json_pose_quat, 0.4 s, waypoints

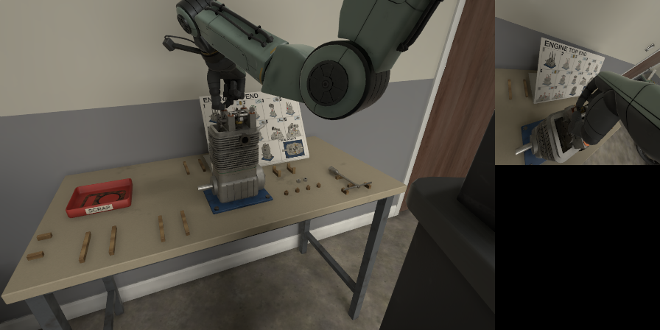R 501 342 1037, 0 0 -100, 93 -36 0, 3, tips 23 39 129, 24 70 131, 8 54 75, -13 52 68. Base. Camera -214 221 1218, 89 7 -45, 8 -100 -1
{"arm": {"position": [0.501, 0.342, 1.037], "rotation": [0.001, -0.825, -0.566, -0.001], "gripper": 0.003, "thumb": [0.023, 0.039, 0.129], "index": [0.024, 0.070, 0.131], "middle": [0.008, 0.054, 0.075], "ring": [-0.013, 0.052, 0.068]}, "base": [0.000, 0.000, 0.000]}

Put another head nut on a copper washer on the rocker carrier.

{"arm": {"position": [0.500, 0.341, 1.036], "rotation": [0.001, -0.823, -0.568, 0.000], "gripper": 0.014, "thumb": [0.023, 0.033, 0.128], "index": [0.023, 0.078, 0.130], "middle": [0.008, 0.053, 0.084], "ring": [-0.013, 0.050, 0.074]}, "base": [0.000, 0.000, 0.001]}
